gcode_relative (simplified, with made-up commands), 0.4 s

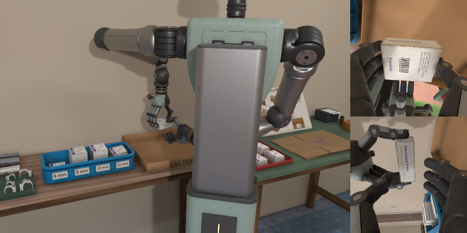R 340 295 964, 58 82 -1, 0 -1 -100, 51, tips 0 -35 145, 23 33 146, 0 34 147, -23 34 147. L 387 346 975, -3 0 -100, 81 -59 -2, 80, tips 0 51 145, 23 -46 147, 0 -46 147, -23 -46 147. Base. Camera -1098 -35 1488, 93 19 -30, 21 -98 2

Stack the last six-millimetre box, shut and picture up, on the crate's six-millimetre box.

T1 G91 G1 X2.8 Y4.9 Z0.4 A0.1 B-0.1 C0.3 S51.8
T2 G91 G1 X-0.1 Y-0.7 Z0.5 A0.0 B0.0 C0.0 S65.0
